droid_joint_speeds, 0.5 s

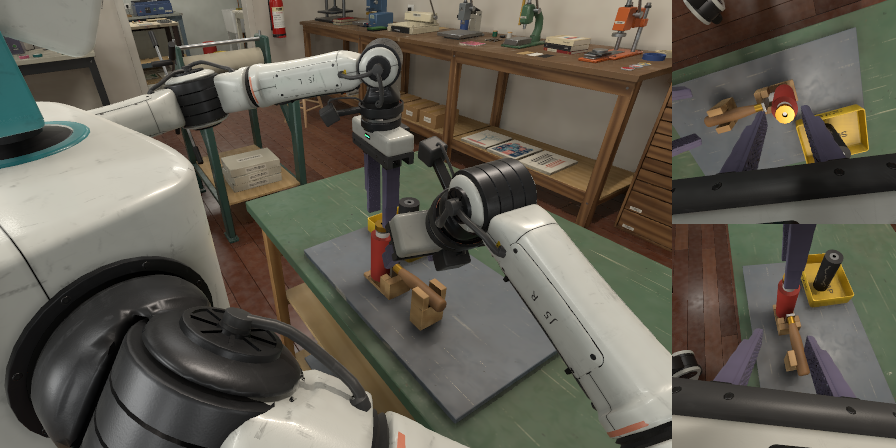R joints 50 60 -43 129 -103 69 7, 449 -135 173, 40 52 -75, 79 -61 0, 60. L joints 93 1 -81 62 -93 98 -146, 527 -26 174, 3 -1 -100, 46 89 0, 50. Torso joints 339. Base. Camera 15 -374 550, 62 56 -54, 65 -76 -4

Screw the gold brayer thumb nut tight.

[0.00, 0.00, 0.00, 0.00, 0.00, -0.01, -0.01, 0.53, -0.04, 0.55, 0.16, 1.16, -0.23, -0.17, 0.57, 0.46, 0.000, 0.000, 0.000, 0.000]
